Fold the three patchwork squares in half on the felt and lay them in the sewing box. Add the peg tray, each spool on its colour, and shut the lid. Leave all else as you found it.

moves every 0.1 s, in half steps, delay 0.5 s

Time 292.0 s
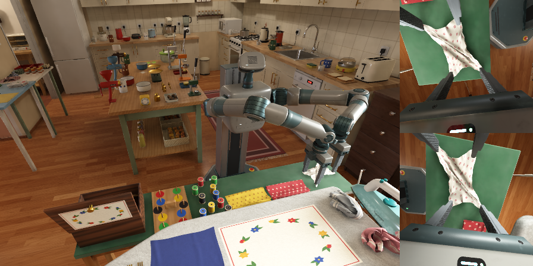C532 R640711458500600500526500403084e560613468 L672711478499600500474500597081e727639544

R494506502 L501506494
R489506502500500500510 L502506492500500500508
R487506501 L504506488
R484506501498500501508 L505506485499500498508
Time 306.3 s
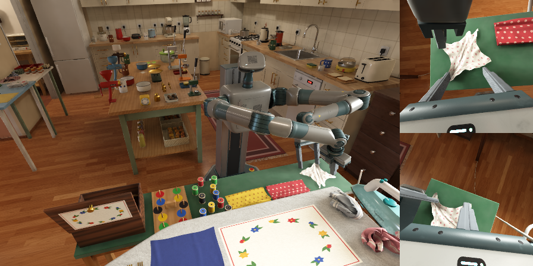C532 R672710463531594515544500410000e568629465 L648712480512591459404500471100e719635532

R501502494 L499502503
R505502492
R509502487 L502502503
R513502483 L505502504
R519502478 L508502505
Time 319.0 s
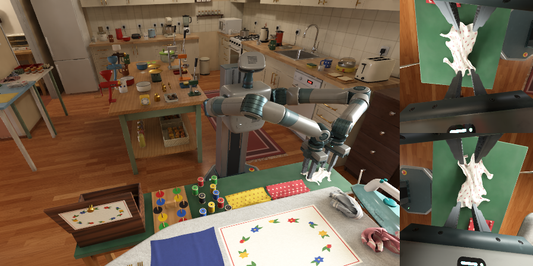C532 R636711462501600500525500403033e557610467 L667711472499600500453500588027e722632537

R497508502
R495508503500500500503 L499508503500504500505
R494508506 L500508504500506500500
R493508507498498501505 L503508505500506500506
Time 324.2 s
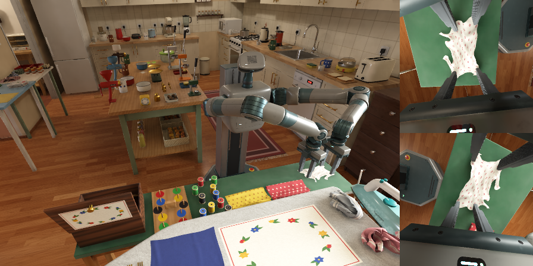C532 R636713467500600500547500412043e558611467 L669713474499600499467500594062e724634539

R489508502500510500500 L503508505
R489508502500508500505 L503508505499502498503
R488508500498508501500 L506508506501502497500
R490508499498508501503
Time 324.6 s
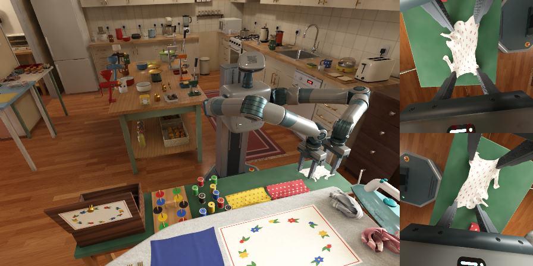C532 R636713466501600500545500411054e557611467 L670713474499600499467500595064e724634539

hold
R491508501498504501500
hold
hold
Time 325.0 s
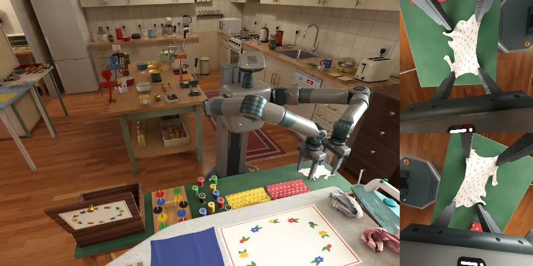C532 R636713466501600500540500408065e557611467 L670713474499600499468500595070e724634540

hold
hold
hold
L503508505
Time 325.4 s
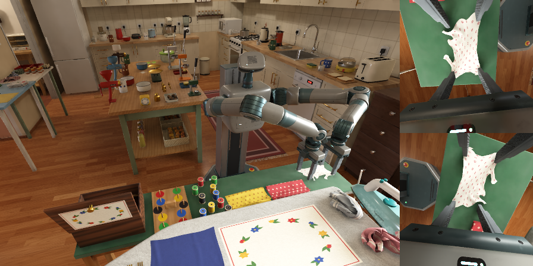C532 R635713466501600500537500407067e556610467 L670713474499600499468500595071e724634540

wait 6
R492508503 L502508506
hold
hold
R493508504 L502508506500502500500
hold
hold
L502508506
R493508504
L500508507
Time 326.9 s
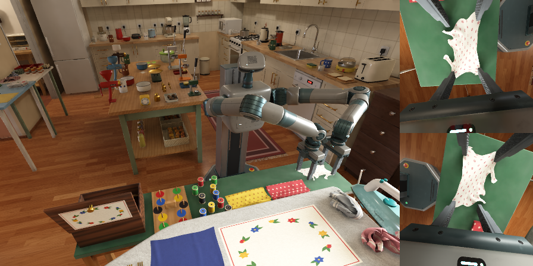C532 R635713466501600501536500407067e556610467 L670713475499600499468500595070e724634540

hold
R493508504
L500506507
hold
R494508506 L500506507
L500506507
R494506506
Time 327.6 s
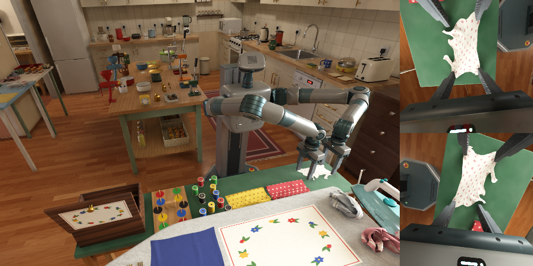C532 R635713466501600500536500407067e556610467 L670713475498600499469500595070e724634541

R494506506 L500506507
hold
R494506506
L499506506
R494506506
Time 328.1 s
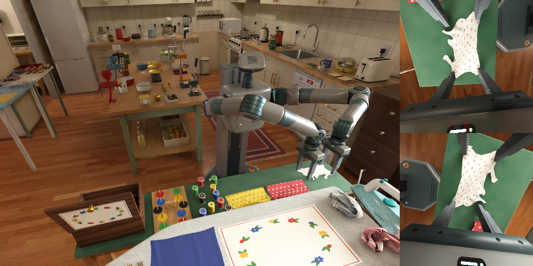C532 R634713467501600500536500407067e556610467 L670713475499600499469500595070e725634541

L498506508
R494506506
hold
hold
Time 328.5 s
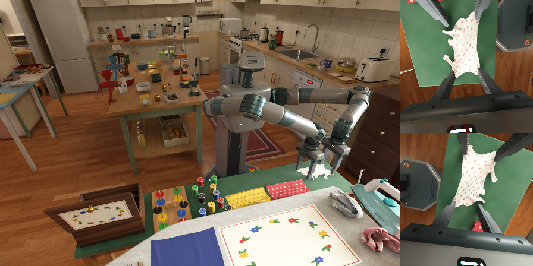C532 R634713467501600500536500407067e556610467 L670713475499600499469500595070e725634541

L499506506
R494506506
L497506507
hold
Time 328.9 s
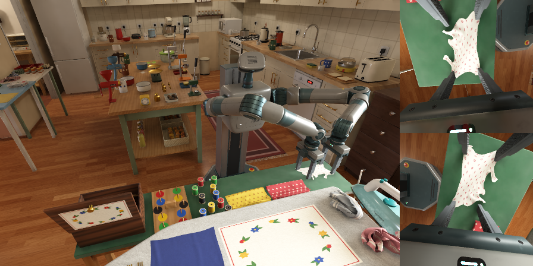C532 R634713467501600500536500407067e556609467 L670713476499600499469500595070e725634541

hold
R496506505 L499506506
hold
R494506506 L497504507
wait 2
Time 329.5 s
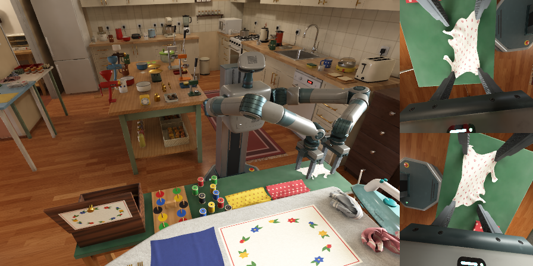C532 R634713468501600500536500407067e556609467 L670713476499600499469500595070e725634541

L499504506
R496504505
L499504506
R494504506
L499504506
hold
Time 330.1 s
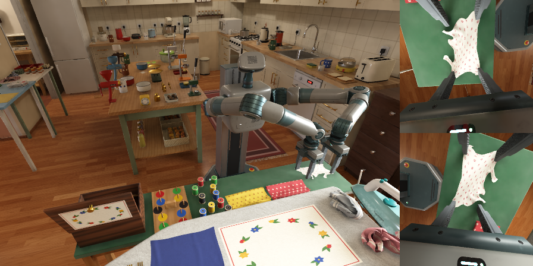C532 R634713468501600500536500407067e556609467 L670713477499600499469500595070e725634541

L499504506
hold
L499504506
R496504505
hold
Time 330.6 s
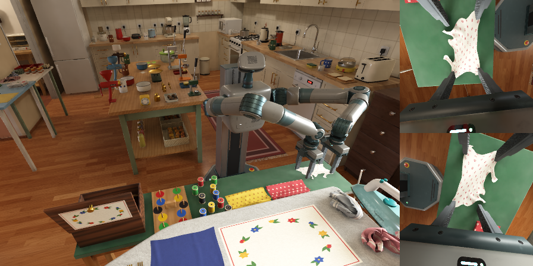C532 R634713468501600500536500407067e556609467 L670713477499600499469500595070e725634542

hold
hold
hold
hold
R495504503
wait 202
R495506503501500502500
hold
R495506503504498502500 L498504504
hold
R495506503503498501500
hold
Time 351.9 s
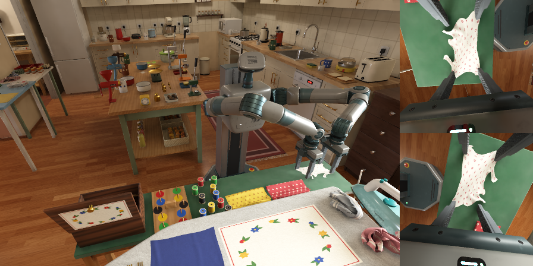C532 R634713469501600500536500407067e556609467 L670713477499600499469500595070e725634542

hold
hold
R497498502
R497490502
